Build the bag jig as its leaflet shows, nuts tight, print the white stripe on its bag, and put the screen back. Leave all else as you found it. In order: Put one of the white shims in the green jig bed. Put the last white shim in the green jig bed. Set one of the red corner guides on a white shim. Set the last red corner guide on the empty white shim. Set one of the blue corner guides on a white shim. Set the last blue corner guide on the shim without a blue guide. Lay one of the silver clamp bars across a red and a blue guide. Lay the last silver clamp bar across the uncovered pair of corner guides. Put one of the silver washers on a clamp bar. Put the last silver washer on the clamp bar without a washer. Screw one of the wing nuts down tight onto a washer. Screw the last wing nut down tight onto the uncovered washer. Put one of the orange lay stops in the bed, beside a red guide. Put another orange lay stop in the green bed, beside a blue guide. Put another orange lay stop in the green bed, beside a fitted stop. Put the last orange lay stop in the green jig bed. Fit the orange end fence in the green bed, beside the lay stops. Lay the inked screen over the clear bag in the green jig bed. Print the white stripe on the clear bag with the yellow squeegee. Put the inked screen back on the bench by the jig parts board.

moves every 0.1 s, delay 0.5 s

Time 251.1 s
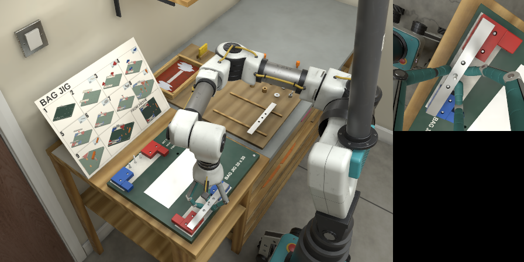C547 R509743400500600501420500559022t500480700i513509699m486509699e529677486

Rt500499500i501501500m499501500
Rt500498500i502501500m498501500
R500498499t500498500i503501500m497501500
R500490499t500495499i507503500m494503500
R501481499t500496499i507503500m494503500
R503472503t500498500
R507469510m497501500
R516475527t500501500
R526485545e526494547
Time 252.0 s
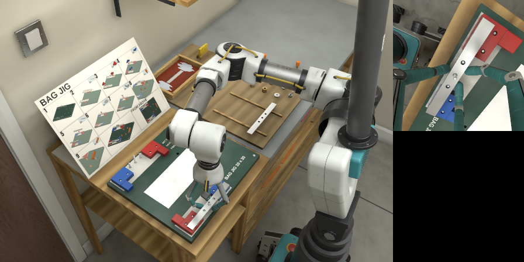C547 R509743400500600501420500559028t500477700i516510699m484510699e529677486

R534494558
R537498564
R538499564
R538500564
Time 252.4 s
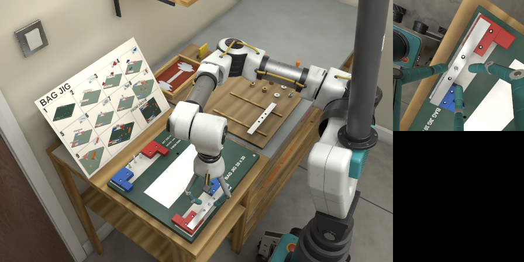C547 R510734403500600501420499559039t500473700i522513699m478513699e531672489

R537499564
R537499564
R537499564e574510552
R537500564500500499500e582510547
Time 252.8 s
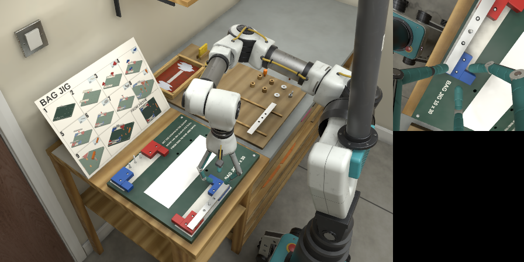C547 R521732422499600500420499559039t500474699i522513699m477513699e545673510

R537499564e588510541
R537500564e593511534
R537499564e597511526
R537499563e599509517
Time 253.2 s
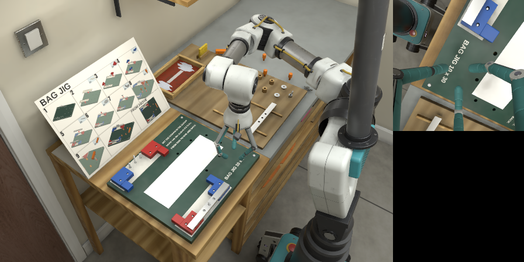C547 R532732442499600500420499559039t500474699i522513699m477513699e560676525

R536499562e600508509
R534502557
R525508543
R515513526
